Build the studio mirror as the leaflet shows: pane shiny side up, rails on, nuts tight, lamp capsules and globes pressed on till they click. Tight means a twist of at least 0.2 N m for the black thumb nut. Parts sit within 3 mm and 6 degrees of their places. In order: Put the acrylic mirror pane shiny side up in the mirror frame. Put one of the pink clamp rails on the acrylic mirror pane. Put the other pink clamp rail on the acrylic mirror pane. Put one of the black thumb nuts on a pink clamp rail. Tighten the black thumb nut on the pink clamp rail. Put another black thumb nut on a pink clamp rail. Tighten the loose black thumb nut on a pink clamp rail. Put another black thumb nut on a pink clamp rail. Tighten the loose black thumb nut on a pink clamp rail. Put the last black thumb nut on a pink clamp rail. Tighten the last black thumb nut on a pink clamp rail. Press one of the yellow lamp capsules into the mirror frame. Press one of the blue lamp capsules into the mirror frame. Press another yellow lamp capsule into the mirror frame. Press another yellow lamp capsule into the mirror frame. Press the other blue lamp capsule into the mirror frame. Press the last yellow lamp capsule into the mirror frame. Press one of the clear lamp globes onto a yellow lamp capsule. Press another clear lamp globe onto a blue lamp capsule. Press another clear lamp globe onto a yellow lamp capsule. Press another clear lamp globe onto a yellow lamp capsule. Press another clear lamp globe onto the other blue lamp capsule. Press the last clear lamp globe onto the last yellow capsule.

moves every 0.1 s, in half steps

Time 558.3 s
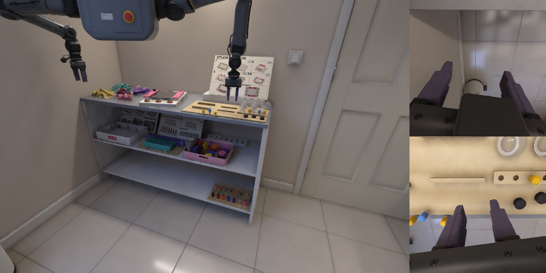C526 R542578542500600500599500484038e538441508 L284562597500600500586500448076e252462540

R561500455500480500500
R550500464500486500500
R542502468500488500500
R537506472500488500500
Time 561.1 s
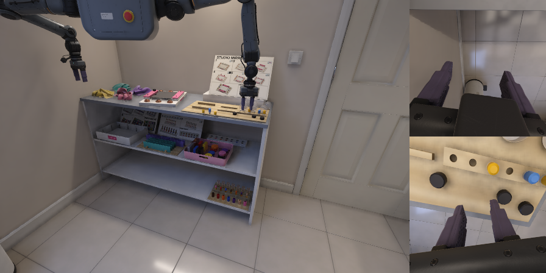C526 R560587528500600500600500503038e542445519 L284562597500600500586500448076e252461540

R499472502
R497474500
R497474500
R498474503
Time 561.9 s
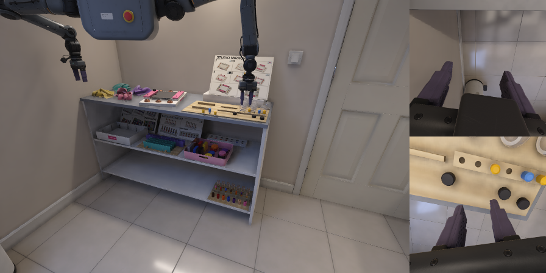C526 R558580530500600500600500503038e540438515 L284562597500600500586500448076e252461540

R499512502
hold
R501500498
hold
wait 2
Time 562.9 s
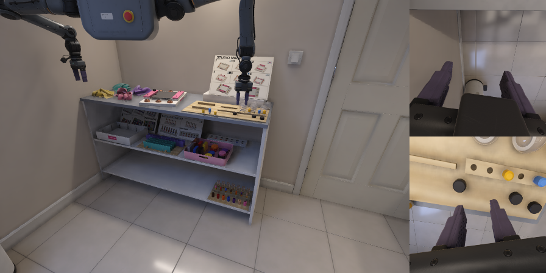C526 R552582534500600500600500499038e540439515 L284562597500600500586500448076e252461540

R457528533500508500500
R473550520500506500500
R487562508
R496564502
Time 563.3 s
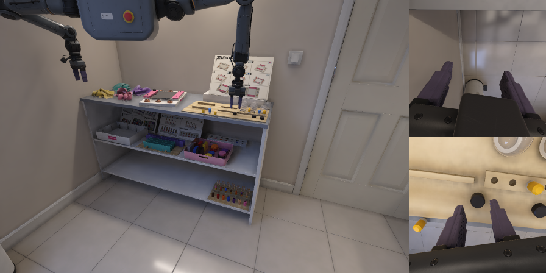C526 R545591539500600500600500494038e543448522 L284562597500600500586500448076e252461540

R500552500
R500532500
R500514500
hold
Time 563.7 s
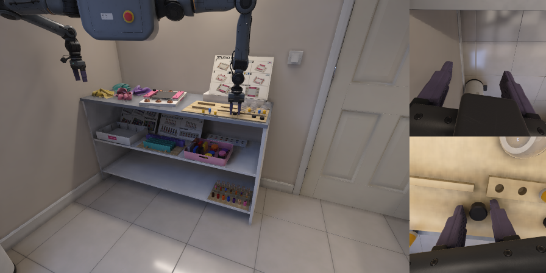C526 R545599539500600500600500494038e544454527 L284562597500600500586500448076e252461540

hold
hold
R501500498500500500462
hold
hold
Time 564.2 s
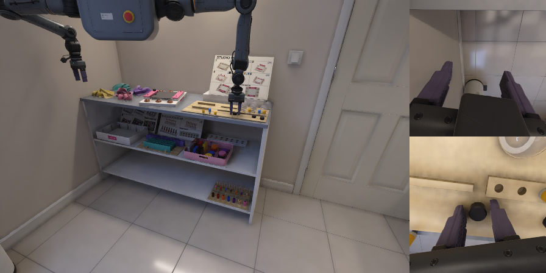C526 R545599539500600500600500494038e544454527 L284562597500600500586500448076e252461540

hold
hold
hold
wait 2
R500480500
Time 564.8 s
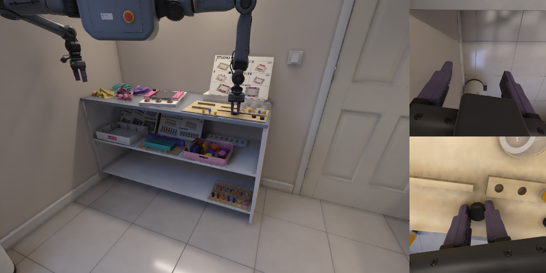C526 R545599539500600500600500494025e544454527 L284562597500600500586500448076e252461540

R499456502
R500434500e487448452
R495422504500496500500e482440446
R479428519500490500500e483450459
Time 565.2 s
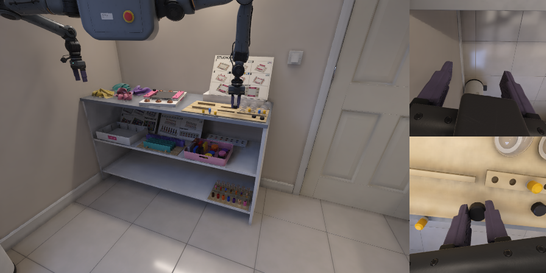C526 R544586540500600500600500495025e542444518 L284562597500600500586500448076e252461540

R459444534500484500500e487466476
R441470549500476500500e497492500
R431490557499470502500e507512517
R420498566499466502500e513528534
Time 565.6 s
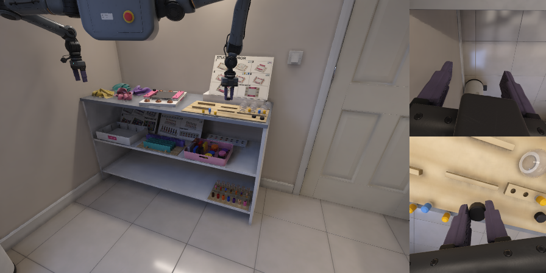C526 R535578548500600500600500509025e541441517 L285562597500600500586500448076e252461540

R414500569500464500500e515538538
R413500568500464500500
R413500568500464500500
R414500564500464500500
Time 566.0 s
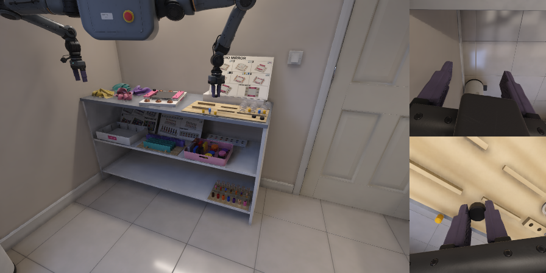C526 R514578564500600500592500539025e544450527 L284562597500600500586500448076e252461540

R409500563500464500500
R407500562500464500500
R409500560500464500500
R408500558500464500500
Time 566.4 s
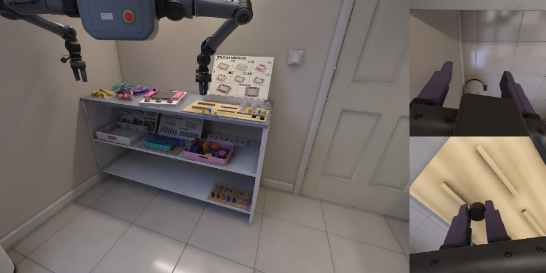C526 R493578578500600500578500563025e544465543 L284562597500600500586500448076e252461540

R405500555500464500500
R403500554500464500500
R403500551500464500500e450562609
R402500549500462500500
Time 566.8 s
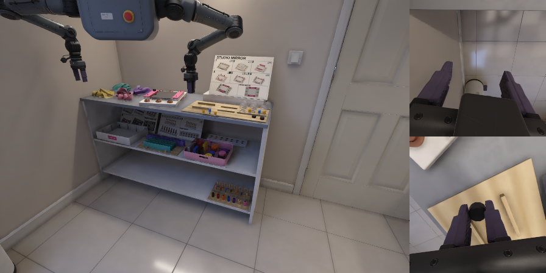C526 R475578588500600500560500580025e536480565 L284562597500600500586500448076e252461540

R401498547500462500500e430542610
R398500544498464499500e419520619
R400500542500464500500e409496619
R399498539500464500500e402480612
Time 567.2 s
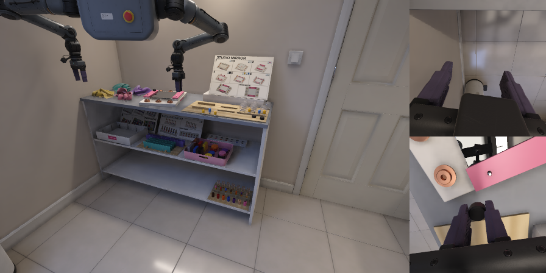C526 R450578599500600500532500595025e518485591 L284562597500600500586500448076e252461540

R399498536500464500500e393468603
R396498537500464500500e389472588
R395498534500464500500e392488566
R396500530499464502500e394496550
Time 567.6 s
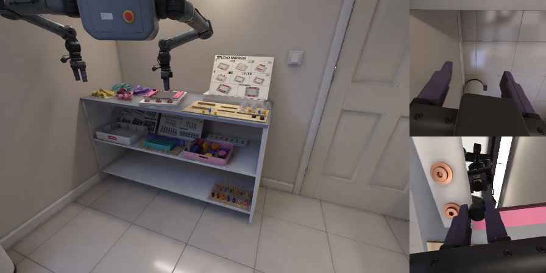C526 R427577607501600500505500600025e494480610 L284562597500600500586500448076e252461540

R393500530499464502500e390482545
R394498528500464500500e389480537
R396498527502466501500e393492523
R409500522500470500500e410498513
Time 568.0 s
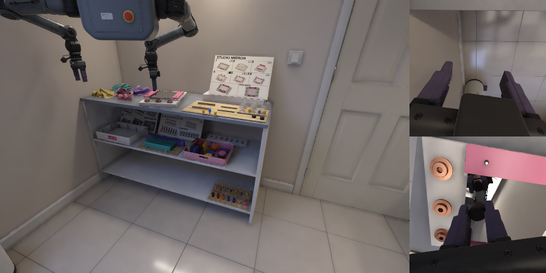C526 R403577613500600500477500597025e469478617 L284562598500600500586500448076e252461540

R427498517500474500500e429494507
R449498513502482501500
R468500507502490501500
R486500502
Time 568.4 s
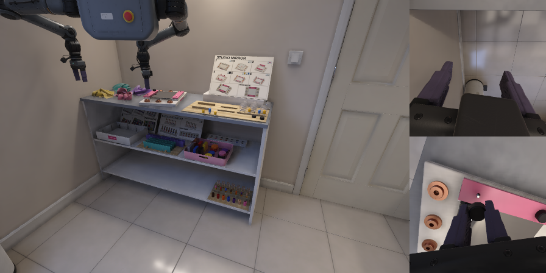C526 R392577615500600500464500593025e457477618 L284562597500600500586500448076e252461540

hold
hold
R500500500
hold
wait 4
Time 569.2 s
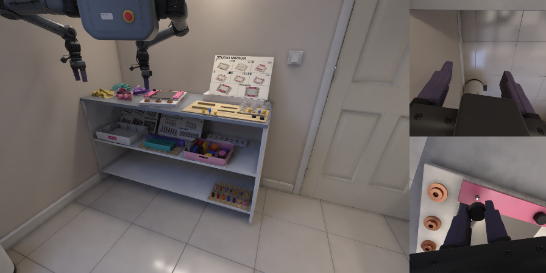C526 R391577616500600500463500593025e457477618 L284562597500600500586500448076e252461540

R500522500
R500542500
R500544497
R500534500500502500500
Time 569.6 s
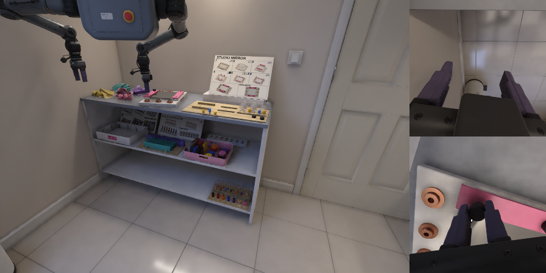C526 R391585615500600500464500593025e456481617 L284562597500600500586500448076e252461540

R499522502500516500500
R500512500500530500500
R501508498500536500500
R500506500500538500500
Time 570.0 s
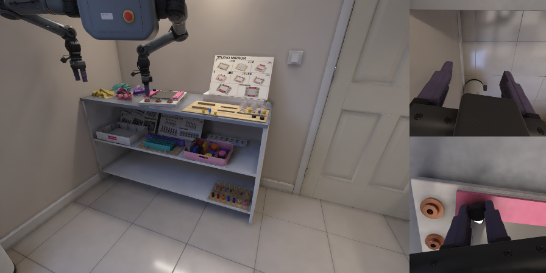C526 R391587615500600500485500599025e456484616 L285562598500600500586500448076e252461540

R500508500500538500500
R500506500502536501500
R498504499502522501500
hold
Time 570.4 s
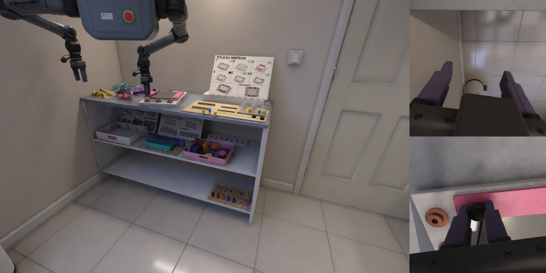C526 R391588615500600500506500600024e457487615 L285562598500600500586500448076e252461540

hold
R497504500500544500500
R497504500500588500500
R497506500502604501500
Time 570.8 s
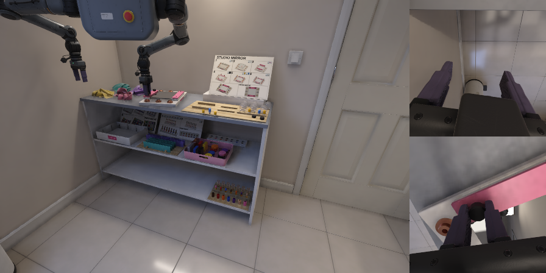C526 R391588615500600500546500589024e458490614 L285562597500600500586500448076e252461540

R499506502502606501500e503514495
R499506502502606501500e501504498
R499506502502604501500e498502499
R499506502500604500500e497500500
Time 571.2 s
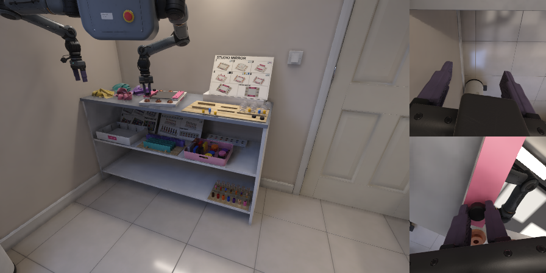C526 R391588615500600500596500529024e458492613 L285562597500600500586500448076e252461540

R499506502500604500500e498504499
R499504502503606500500e501504498
R500504500501606498500e500506497
R500504500500604500500e497498500
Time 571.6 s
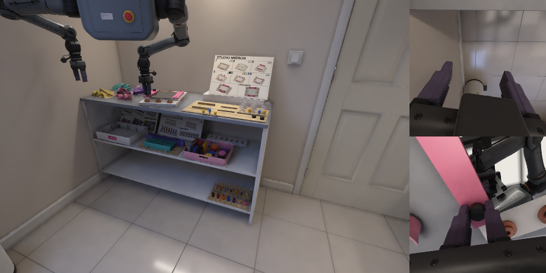C526 R391588615500600500592500461024e459492613 L284562597500600500586500448076e252461540

R500504500500604500500e497498500
R500504500501604498500e497500500
R500504500500604500500e500506497
R500504500500604500500e498502499
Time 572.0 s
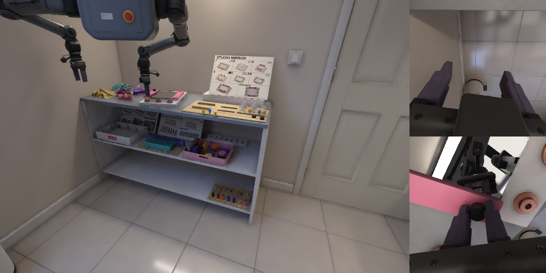C526 R391588615500600500528500404024e459492613 L284562597500600500586500448076e252461540

R500504500500606500500e499496502
R500502500500606500500e500502500
R500502500500604500500e498504499
R501502498500604500500e501504498
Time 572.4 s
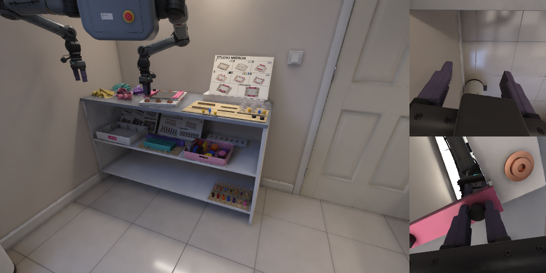C526 R391588616500600500460500408024e459492613 L284562597500600500586500448076e252461540

R501502498500606500500e499496502
R501502498500604500500
R501502498500596500500e503516492
R500502497500560500500
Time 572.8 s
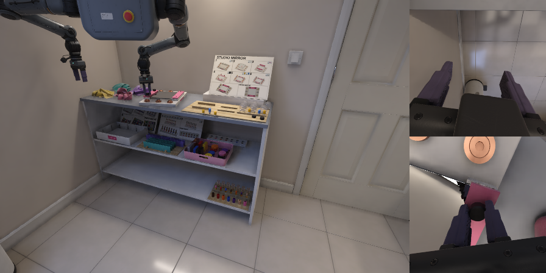C526 R391588616500600500407500463024e459494612 L284562597500600500586500448076e252461540

R500502497500522500500
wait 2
R500502497500498500510
R500502497500498500508
hold
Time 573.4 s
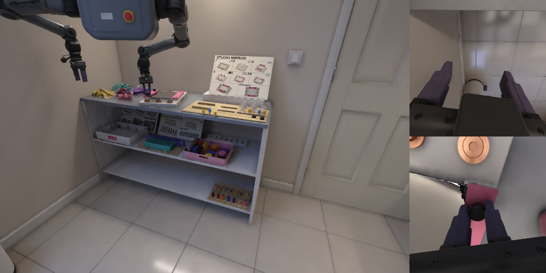C526 R391588616500600500404500472024e459494612 L284562598500600500586500448076e252461540

hold
R499500502500492500500
R500498503500456500500
R500498500500416500500
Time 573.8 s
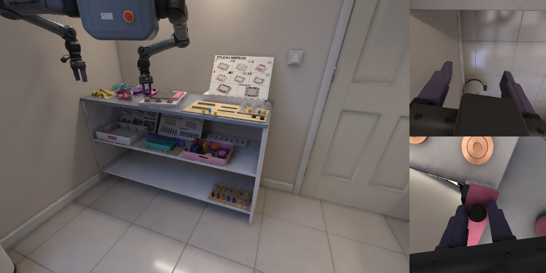C526 R391589615500600500406500465032e459493612 L284562597500600500586500448076e252461540

R500500500500398500500
R500500500500396500500e488466514
R500500500498396499500
R500498500498396499500
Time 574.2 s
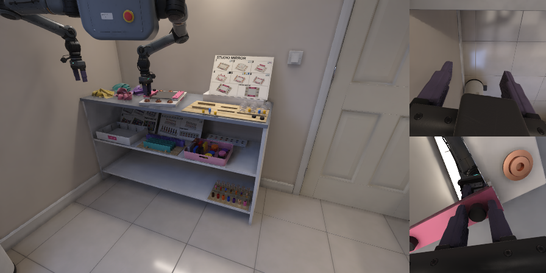C526 R391588615500600500465500406032e456487615 L284562597500600500586500448076e252461540

R500500500500396500500e485464511
R502500501500396500500
R502500501500394500500
R498500499499396502500
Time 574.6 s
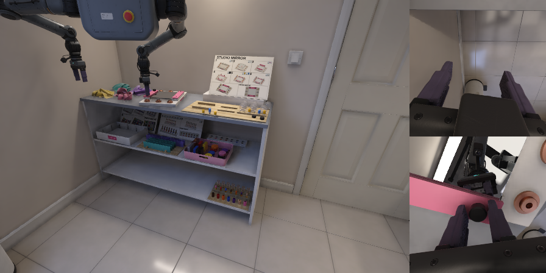C526 R391588615500600500534500406032e453479617 L284562597500600500586500448076e252461540

R500500500500396500500e478460507
R500498500500396500500
R500498500500396500500e483474503
R500500500500396500500e494490501
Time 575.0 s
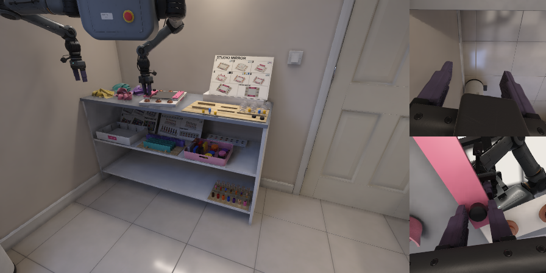C526 R391588615500600500591500458032e448472618 L284562597500600500586500448076e252461540

R500500500500396500500e497498500
R500500500500396500500e500502500
R500500500500396500500e500500500
R500500500500396500500e500500500
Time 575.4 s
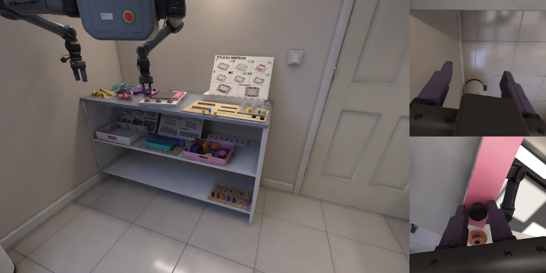C526 R391588615500600500589500545032e448472618 L284562597500600500586500448076e252461540

R500500500500394500500e503504500
R500500500500396500500e500500500
R502500501500396500500e497496500
R500500500500396500500e500502500
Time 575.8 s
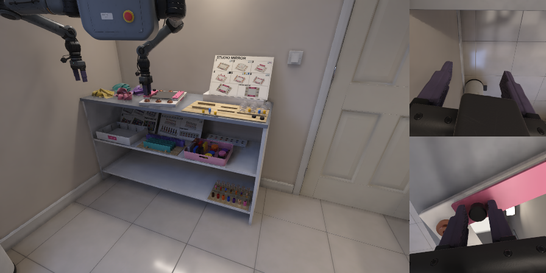C526 R391588615500600500539500592032e448471618 L284562597500600500586500448076e252461540

R500500500498396499500e500498500
R500500500498394499500e493498500
R499500502500394500500e500500500
R500500500500396500500e503506500
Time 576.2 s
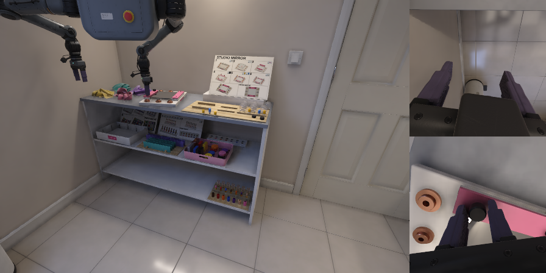C526 R391588616500600500453500588032e447471618 L284562597500600500586500448076e252461540

R501500498500396500500e500498500
R500500500500404500500
R499500502500440500500
hold
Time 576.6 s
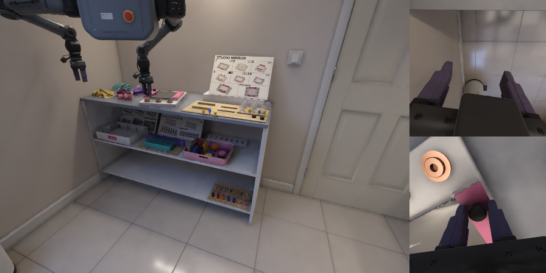C526 R391588615500600500409500541032e446469618 L284562597500600500586500448076e252461540

R500500500500496500500
R500500500500500500467
R500500500
hold
hold
